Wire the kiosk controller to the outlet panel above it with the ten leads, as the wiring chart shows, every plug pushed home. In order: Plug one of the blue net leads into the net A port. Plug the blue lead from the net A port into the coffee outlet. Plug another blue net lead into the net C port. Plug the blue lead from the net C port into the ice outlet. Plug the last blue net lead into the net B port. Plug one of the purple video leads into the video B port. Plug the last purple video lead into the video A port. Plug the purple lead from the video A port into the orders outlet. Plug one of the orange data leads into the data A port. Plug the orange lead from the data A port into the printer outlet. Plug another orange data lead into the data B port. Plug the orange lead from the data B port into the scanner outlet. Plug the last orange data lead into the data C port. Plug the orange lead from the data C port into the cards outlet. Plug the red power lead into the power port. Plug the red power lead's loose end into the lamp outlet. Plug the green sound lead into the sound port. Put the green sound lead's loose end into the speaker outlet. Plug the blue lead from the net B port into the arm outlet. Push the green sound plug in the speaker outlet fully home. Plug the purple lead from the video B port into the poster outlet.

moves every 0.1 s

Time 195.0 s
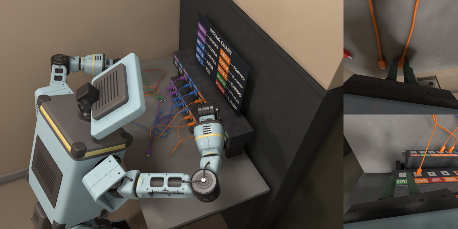C547 R552789492527594521439500579030e532751404 L411843619467594507477500403016e355776598

L499476498500501500500e495490500
L496465489500505500500
L493462477500511501500
L490470464500518500500
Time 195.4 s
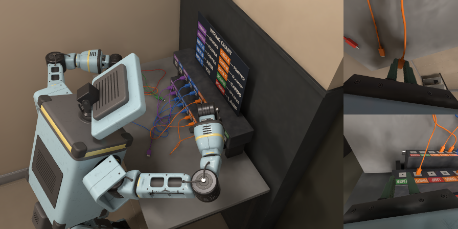C547 R552788492527594521439500579030e532751404 L409828613468594512466501406016e351771598

L489484455500524501500
L496489453500530501500
L507489456499534501500
L525489463499536500500
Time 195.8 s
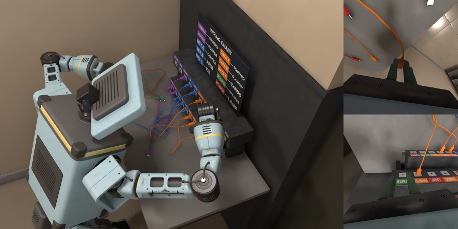C547 R552789492527594521439500579030e532751404 L409823593477594525427500432016e346770596

L539490469499534500500e537496511
L546491471499531500500e549495511
L547492469500527500500e551496510
L545493465500524500500
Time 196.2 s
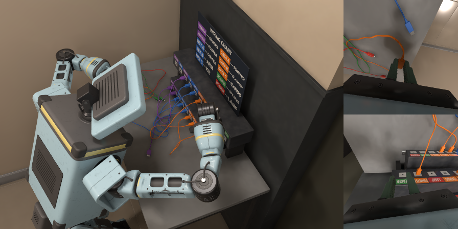C547 R552788492527594521439500579030e532751404 L429819580490594533405500470016e365769601

L542493462500522500500e555492503
L539493459499522500500e554483498
L536493457499523499500e551476493
L534492455499524499500e549479490
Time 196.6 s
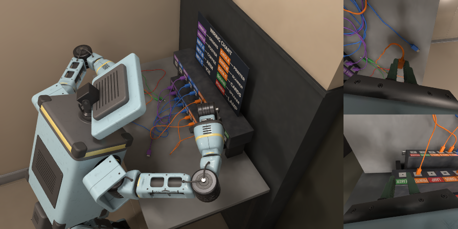C547 R552789492527594521439500579030e532751404 L445816562502594534400500504016e389762600

L531492454500526500500e549488487
L531491454500529500500e546490484
L533490456499532500500
L541490466499530500500
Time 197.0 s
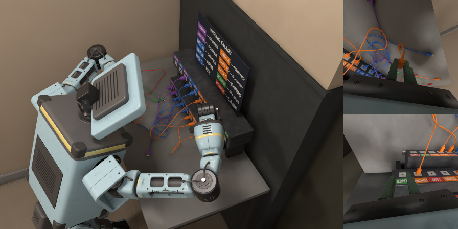C547 R552789492527594521439500579030e532751404 L460812542516594530412500547016e409757593

L548493477500525500500
L553494485500521499500
L556494490499518499500
L556494492499516500500
